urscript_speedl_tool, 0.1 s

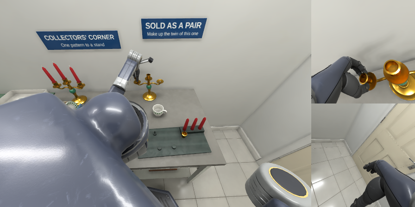R 495 470 -151, 0 100 0, 82 0 57, 96, tips 15 -12 123, 21 106 124, 4 106 125, -13 107 122, -28 104 102. L -141 478 714, -1 100 -1, 35 0 -94, 23, tips 14 -29 124, 24 -67 126, 6 -66 125, -10 -40 58, -21 -40 53. Base. Head 55 46. Camera 663, 0 72 69, 100 0 0

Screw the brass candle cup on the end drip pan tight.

speedl(in_tool([0.000, 0.000, 0.000, 0.00, 0.00, 0.00]), a=5) # right
rq_move(0) # right
set_thumb([0.000, 0.000, 0.000]) # right
set_index([0.000, 0.000, 0.000]) # right
set_middle([0.000, 0.000, 0.000]) # right
set_ring([0.000, 0.000, 0.000]) # right
set_little([0.000, 0.000, 0.000]) # right
speedl(in_tool([0.000, 0.000, 0.000, 0.00, 0.02, 1.89]), a=5) # left
rq_move(234) # left
set_thumb([0.008, -0.013, -0.002]) # left
set_index([0.000, 0.000, 0.000]) # left
set_middle([0.000, 0.000, 0.000]) # left
set_ring([0.000, 0.000, 0.000]) # left
set_little([0.000, 0.000, 0.000]) # left
set_base([0.000, 0.000, 0.00])
set_head([0.00, 0.00])
